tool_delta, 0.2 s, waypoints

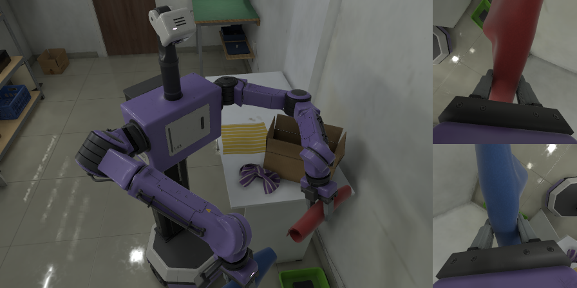R 54 743 278, 16 98 -14, -72 21 67, 50. L 317 763 511, 20 95 -23, 62 -31 -72, 50. Base. Camera 1102, -1 68 73, 100 1 0

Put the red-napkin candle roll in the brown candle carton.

R500500499500500500490 L500500499500500500490 B500500513
